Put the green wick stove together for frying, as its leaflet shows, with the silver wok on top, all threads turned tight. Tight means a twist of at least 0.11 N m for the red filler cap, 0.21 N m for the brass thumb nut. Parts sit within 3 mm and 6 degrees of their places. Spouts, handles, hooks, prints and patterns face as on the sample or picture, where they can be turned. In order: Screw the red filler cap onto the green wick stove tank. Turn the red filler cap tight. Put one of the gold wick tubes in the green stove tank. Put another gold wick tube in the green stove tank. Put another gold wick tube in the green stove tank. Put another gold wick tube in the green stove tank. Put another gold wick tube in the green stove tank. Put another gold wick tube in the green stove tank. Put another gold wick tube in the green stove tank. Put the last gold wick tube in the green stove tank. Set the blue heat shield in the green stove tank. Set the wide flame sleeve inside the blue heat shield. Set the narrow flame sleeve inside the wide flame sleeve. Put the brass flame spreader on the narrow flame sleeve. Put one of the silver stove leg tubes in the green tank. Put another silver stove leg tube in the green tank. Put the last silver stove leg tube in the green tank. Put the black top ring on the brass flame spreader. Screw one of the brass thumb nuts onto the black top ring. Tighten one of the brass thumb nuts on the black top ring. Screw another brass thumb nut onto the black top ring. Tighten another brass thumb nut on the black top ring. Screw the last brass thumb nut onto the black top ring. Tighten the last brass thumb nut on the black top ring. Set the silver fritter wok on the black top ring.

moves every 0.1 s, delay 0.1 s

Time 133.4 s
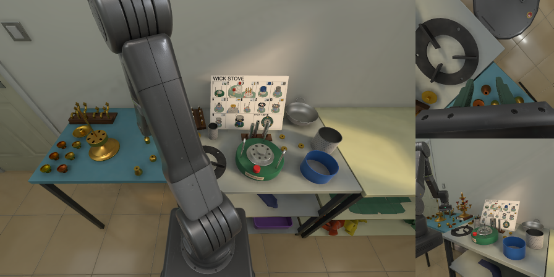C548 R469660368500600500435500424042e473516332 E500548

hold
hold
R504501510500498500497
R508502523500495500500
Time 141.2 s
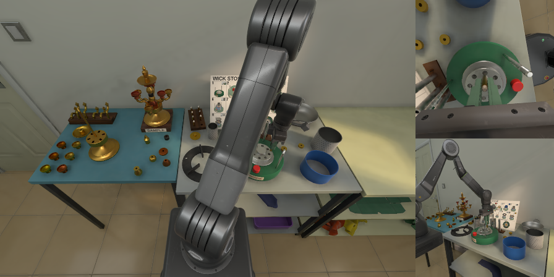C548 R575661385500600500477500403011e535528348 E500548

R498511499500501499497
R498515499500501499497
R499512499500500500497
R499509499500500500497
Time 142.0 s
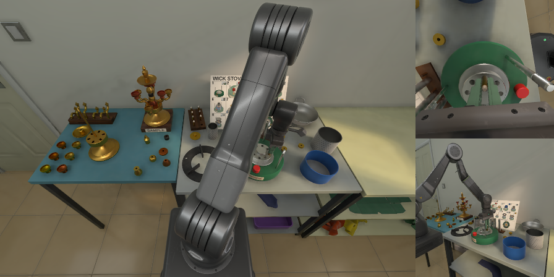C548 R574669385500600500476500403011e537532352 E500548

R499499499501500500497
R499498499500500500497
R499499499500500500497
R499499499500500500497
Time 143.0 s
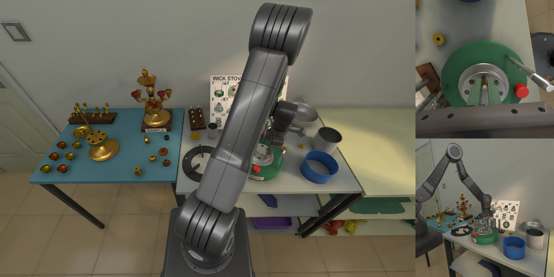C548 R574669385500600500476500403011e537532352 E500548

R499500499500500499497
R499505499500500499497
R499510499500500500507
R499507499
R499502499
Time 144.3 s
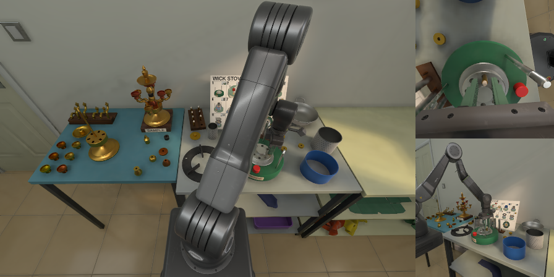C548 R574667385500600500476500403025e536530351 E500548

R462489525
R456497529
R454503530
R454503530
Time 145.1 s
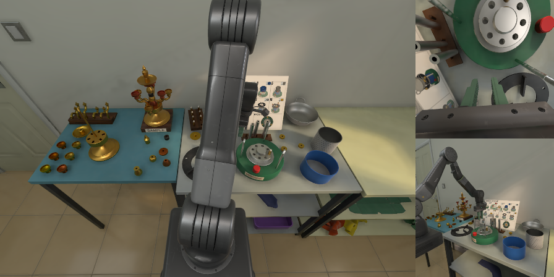C548 R539663409500600499476499403025e514531359 E500548

R454504530
R454503530501499500500
R455503530
R455504530
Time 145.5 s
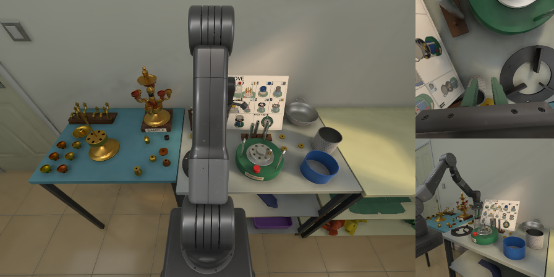C548 R519665423501600500476500403025e502536365 E500548

R455504530
R455504531
R455504530
R457506529
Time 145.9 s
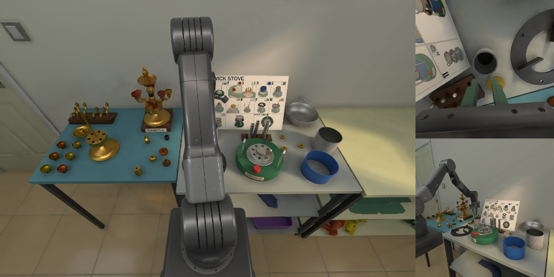C548 R499667437501600500477500403025e491543371 E500548

R463508525
R471511519
R484512510
R495511503
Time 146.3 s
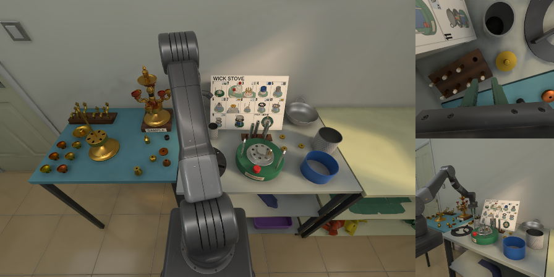C548 R483671448501600500477500403025e482553376 E500548

R500506500
hold
hold
hold
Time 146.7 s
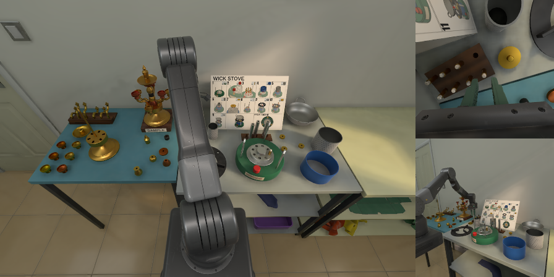C548 R481674449500600500477500403025e481556378 E500548

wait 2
R502499500
hold
R502500499
hold
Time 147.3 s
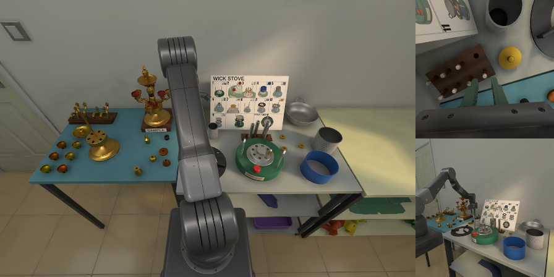C548 R482674449500600500477500403025e481556378 E500548

hold
R500507499
R500517499
R500522499
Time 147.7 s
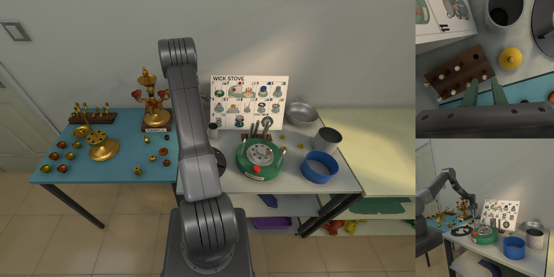C548 R482677449500600500477500403025e481556379 E500548

R501522499
R501518499
R500511499
R500504499
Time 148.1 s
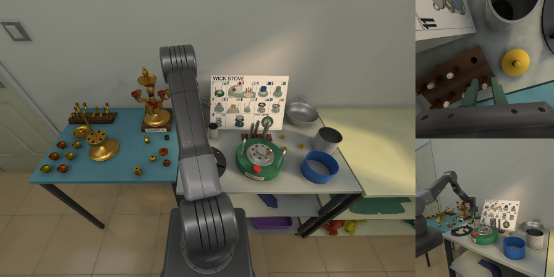C548 R482686449500600500477500403025e481562381 E500548

hold
R501499500500500500494
hold
R500500499500500501494
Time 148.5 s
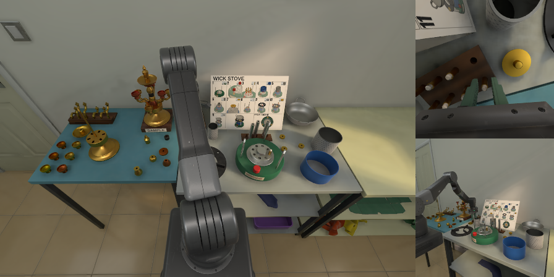C548 R482686449500600500477500403025e480563382 E500548

hold
R501499499500500500494
hold
R500499499500500500496
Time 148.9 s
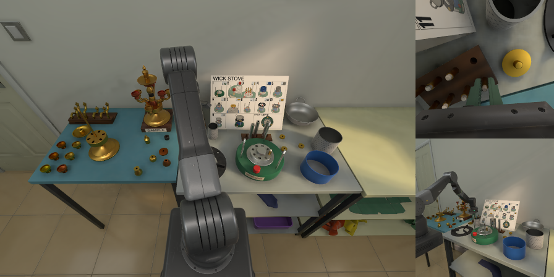C548 R482687449500600500477500403013e481563382 E500548

hold
R500499499500500500497
hold
R500497499500499500497
R501489499500500500497
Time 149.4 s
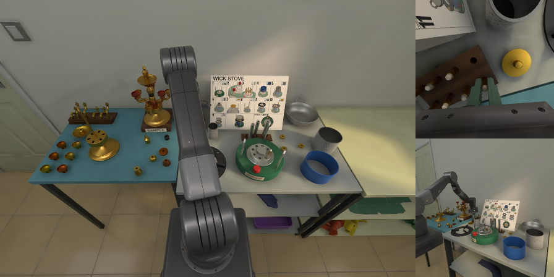C548 R482686449500600500477500403011e481563382 E500548

R502478498500500500497
R509468492500500500497
R518463485500500500497
R528463479500500500497
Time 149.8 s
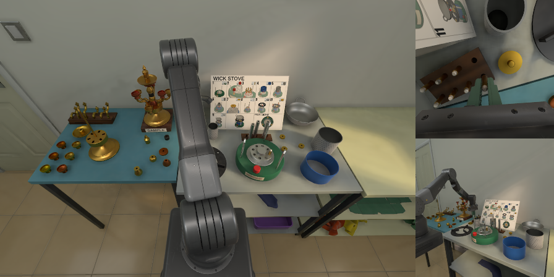C548 R485676447500600500477500403011e482557379 E500548

R534468474500500500497
R538474470500500500497
R540479469500500500497
R542484468500501500497
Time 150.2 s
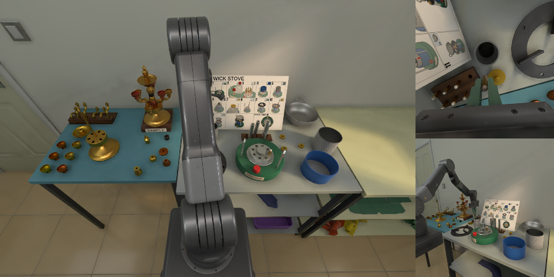C548 R500663435500600500477500403011e490542370 E500548

R543489467500501500497
R543493466499500500497
R543495467499500500497
R543495467500500499497
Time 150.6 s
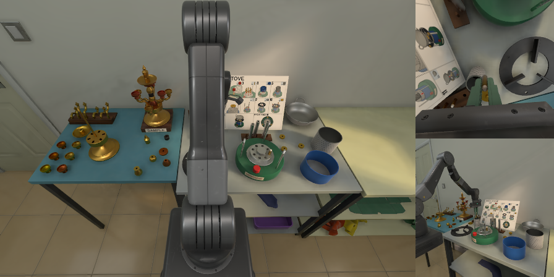C548 R518659421499600500477500403010e501532362 E500548

R543496466500500499500
R542496466
R542496467
R542496467
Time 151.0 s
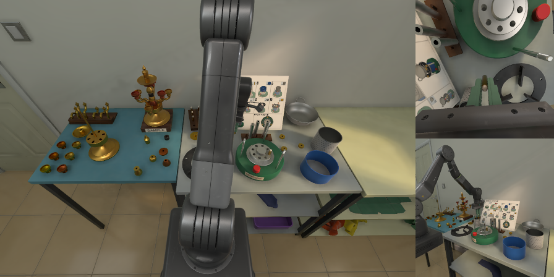C548 R537657407500600500476500403010e511527355 E500548

R541497468
R536502471
R528506477
R516509487
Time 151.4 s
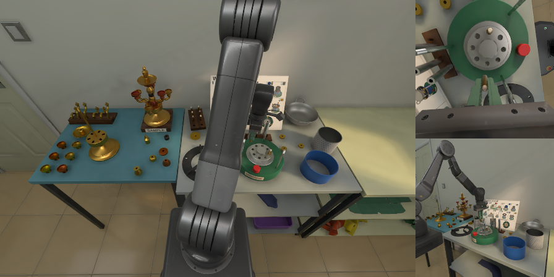C548 R554658394500600500476500403010e521524350 E500548

R505510495
R500507499
R498502499500501500500
hold
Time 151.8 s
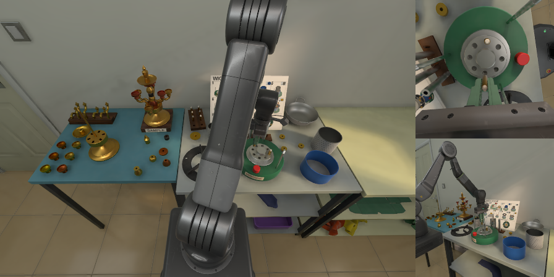C548 R557661392500600500476500403010e524526351 E500548

hold
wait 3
R498499499
hold
hold
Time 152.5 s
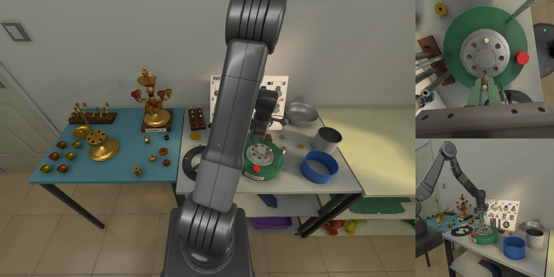C548 R556661392500600500476500403010e524526351 E500548

hold
R500507499
R500515499
R500515500
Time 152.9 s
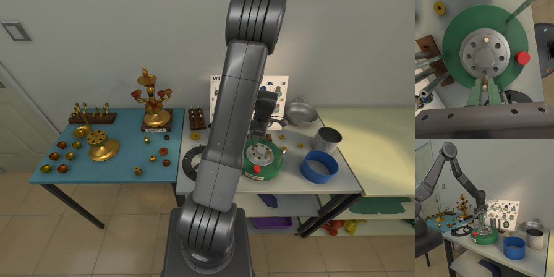C548 R556663392500600500476500403010e524527352 E500548

R500510499
R499507499
R499508499
R499511499
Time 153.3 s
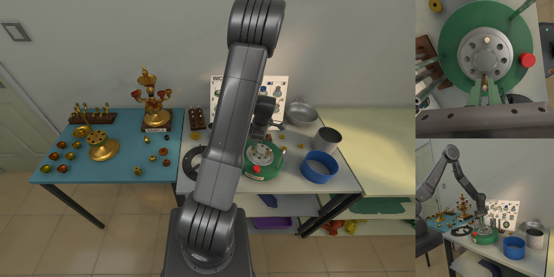C548 R556668392500600500476500403011e526530355 E500548

R500512499500500500510
R500507499500500500508
hold
R499500499
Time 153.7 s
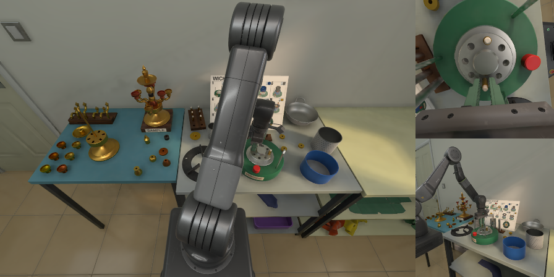C548 R556672392500600500476499403021e527533358 E500548

R499497499
R499485499
R497473501501499500506
R487473509
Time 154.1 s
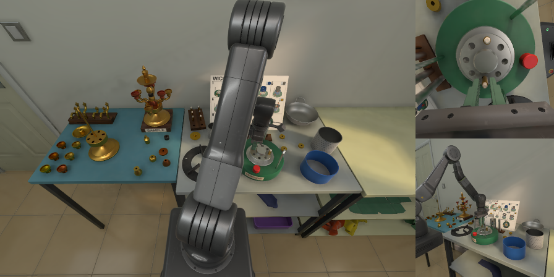C548 R556668392500600500476500403018e526531356 E500548

R475480518500498500500
R465490526499496500500
R459499530500496500500
R457504531500496500500
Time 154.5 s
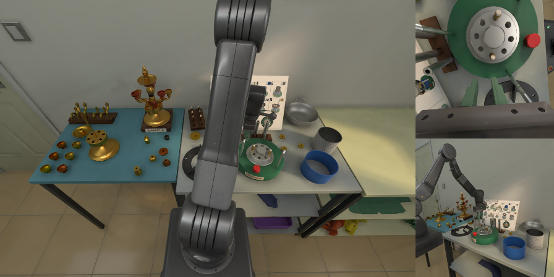C548 R545661401500600500480500402024e518527354 E500548

R457505531500496500500
R457505531500496500500
R457506532501496500500
R457506532501496500500
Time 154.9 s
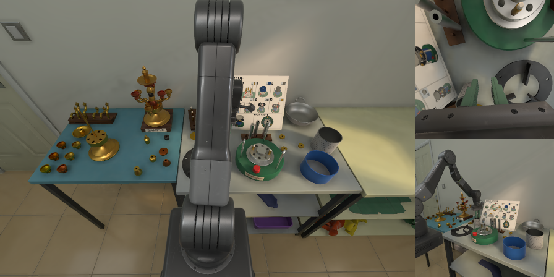C548 R526664415500600499486499401024e507532361 E500548

R457505531501496501500
R458505531500496501500
R459505533500496500500
R461505536500496500500
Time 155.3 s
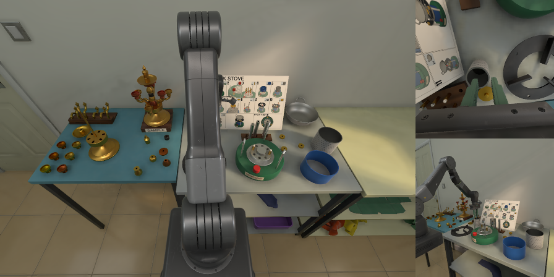C548 R507667430500600499492499400024e497538368 E500548

R465504539501496500500
R473503543501496501500
R480502547500496501500
R487501550500497500500
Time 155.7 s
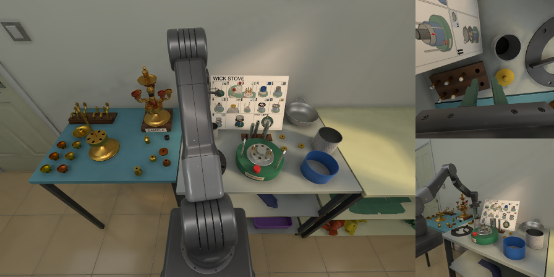C548 R494669448500600500498500400024e489549375 E500548

R492502550501497500500
R495504543501497500500
R497508533501498500500
R499510519
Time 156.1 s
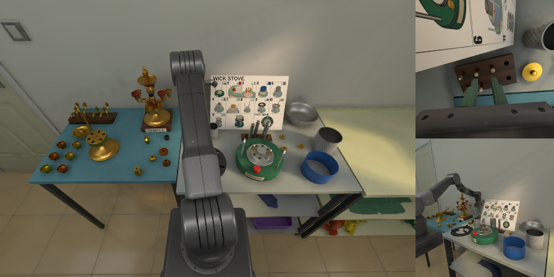C548 R490670468501600499502499400024e486567385 E500548

R500510506
R500506500
hold
hold
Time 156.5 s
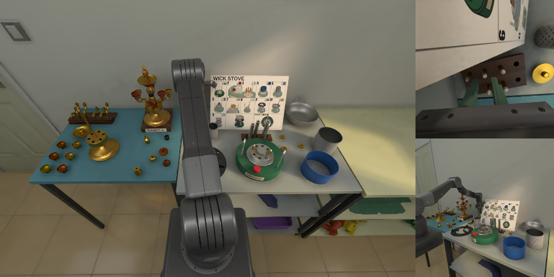C548 R490674472500600500503500400024e486575388 E500548

hold
hold
R501499499
R502499499
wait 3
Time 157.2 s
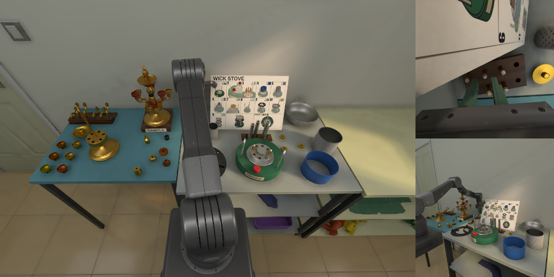C548 R490674472500600500503500400024e486575388 E500548

R500507499
R500516499
R500522499
R501523499500499501500
R501518498
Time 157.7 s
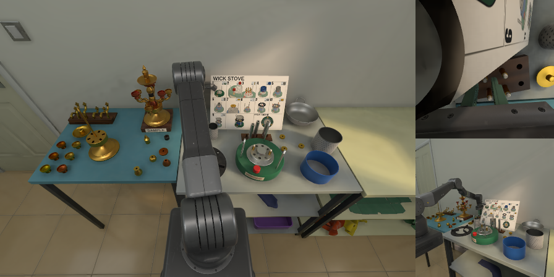C548 R490680472500600500503500400024e486579389 E500548

R500511499
R500505499
R500501499
hold
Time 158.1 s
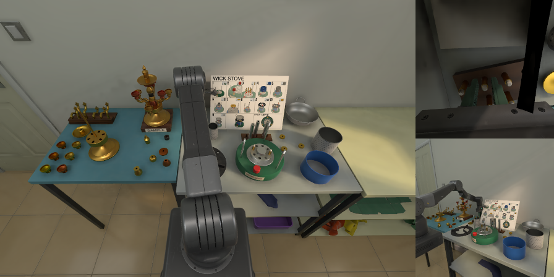C548 R490686471500600500504500400024e486582390 E500548

R500499499500500500494
hold
R500499499500500500494
hold
R501499499500500500494
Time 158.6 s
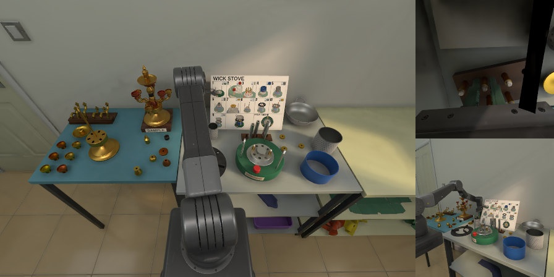C548 R490687471500600500504500400018e486583390 E500548

hold
R500499499500500500494
hold
R500499499501500500495
R501499499501500500496
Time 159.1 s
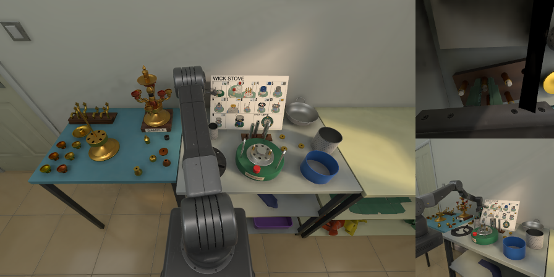C548 R490686471500600500504500400013e486583390 E500548

hold
R500499499500500500496
hold
R500499499500500500496
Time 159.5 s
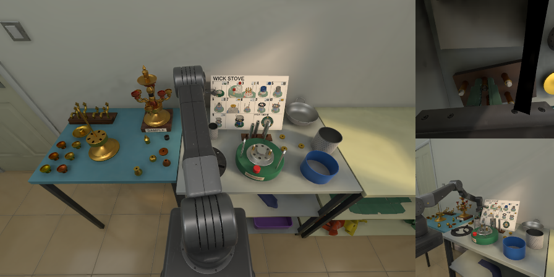C548 R490686471500600500504500400011e486582390 E500548

R501497499
R501488499500500500504
R500478497
R501468488500498500500
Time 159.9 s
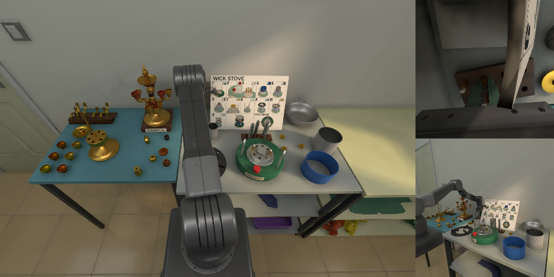C548 R490683471500600500504500400011e486581390 E500548

R503463478500496500500
R505462468500493500500
R505466461499491500500
R506469457499491500500
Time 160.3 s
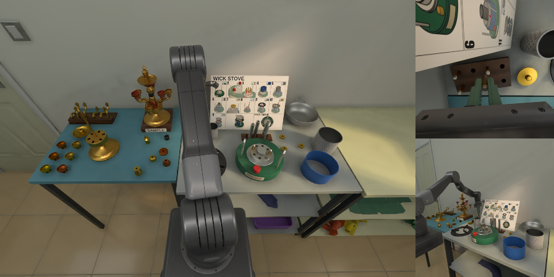C548 R491668461500600501512501401011e487563383 E500548

R508471456499491500500
R513473455500489500500
R518477455500488500500
R525484457499488500500
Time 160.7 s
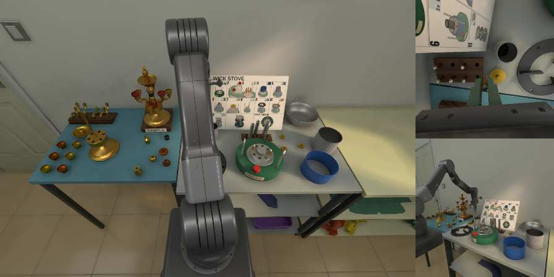C548 R496656442500600501527501404011e490542370 E500548

R531490459499488500500
R536496462499487500500
R539499463500487499500
R540501465500487499500
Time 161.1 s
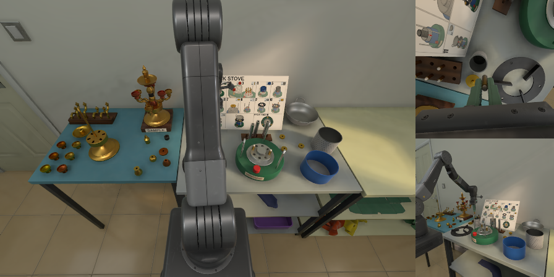C548 R510653425499600500545500411011e496531360 E500548

R539501465500487500500
R539502465500487500500
R540502465500487500500
R540501465499487499500
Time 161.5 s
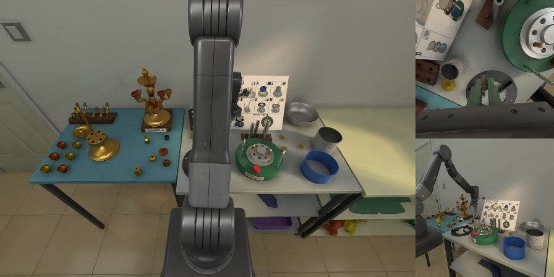C548 R527654409499600500562501421011e505525353 E500548

R540501465499487499500
R540502465500487500500
R539502465500487500500
R539502466500487499500
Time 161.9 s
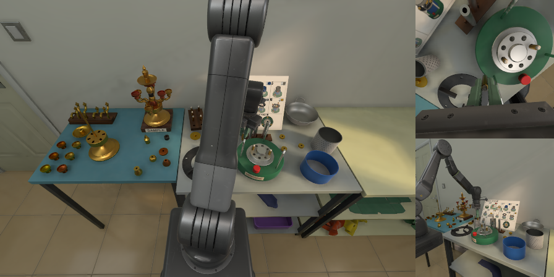C548 R545655394499600500576501435011e515522348 E500548

R537503467500488499500
R532507471500490500500
R524510478500492500500
R513512488499495499500
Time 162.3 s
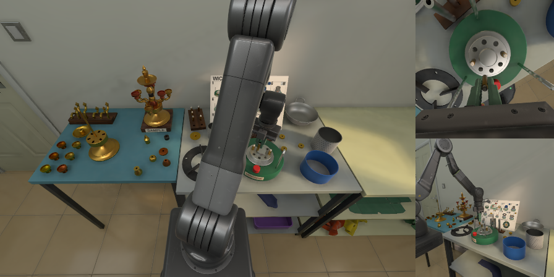C548 R560657382499600500586501449011e525521343 E500548

R504511495
R499506498
R499501499
hold
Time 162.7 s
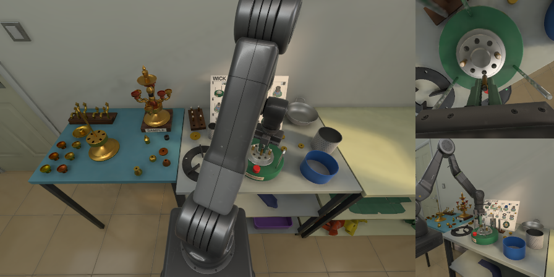C548 R562661379500600499587500452011e528523345 E500548

hold
hold
hold
R498500499
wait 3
R499507500
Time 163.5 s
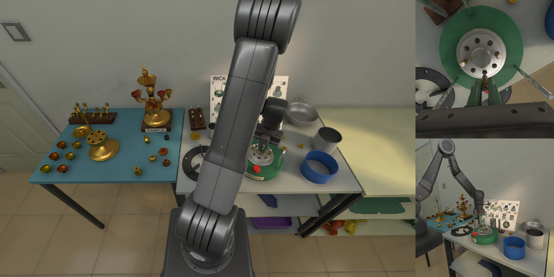C548 R562661379500600499587500451011e528523345 E500548

R499514500501500500500
R499514500
R500510499
R500508499
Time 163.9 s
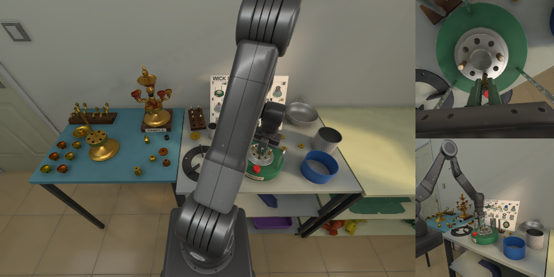C548 R562667380500600500587500451011e529526349 E500548

R499508499
R499510499
R499511499500500500510
R499507499500500500507
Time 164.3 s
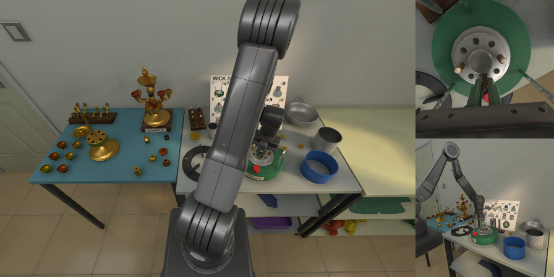C548 R562671380500600500587500451011e531529352 E500548

R499502499
hold
R500497499
R500485499
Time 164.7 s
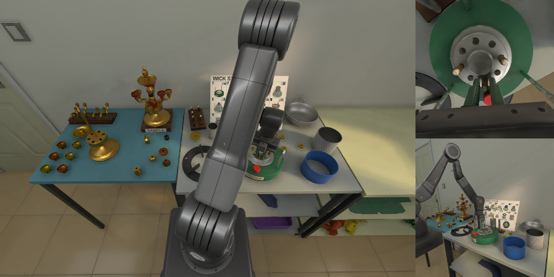C548 R562672380500600500587500451018e531530353 E500548

R497473501500500500507
R488470509500501500500
R477474520500502500500
R467482530500503500500
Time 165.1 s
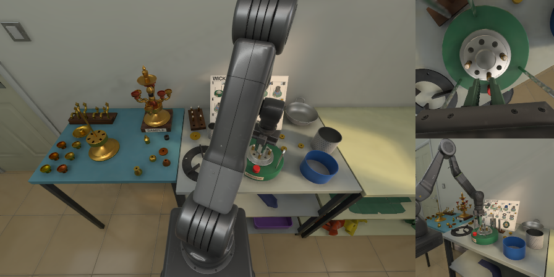C548 R558662383500600500587500451018e527525348 E500548

R462489535500505500500
R460494537500505500500
R460496537500504500500
R460495537500504500500
